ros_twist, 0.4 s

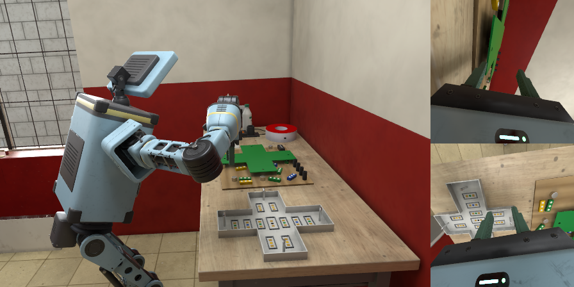R 349 -405 199, 0 -1 -100, 45 89 -1, 40. L 524 -35 72, 84 -54 -8, 7 -3 100, 65. Base. Camera -322 -1282 635, 54 78 -32, 81 -58 -5

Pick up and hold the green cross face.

right_twist: {linear: {x: 0.000, y: 0.000, z: 0.000}, angular: {x: 0.00, y: 0.00, z: 0.00}}
right_gripper: {position: 0.040}
left_twist: {linear: {x: 0.046, y: -0.045, z: -0.032}, angular: {x: 0.00, y: 0.00, z: -0.02}}
left_gripper: {position: 0.065}
cmd_vel: {linear: {x: 0.000, y: 0.000}, angular: {z: 0.000}}
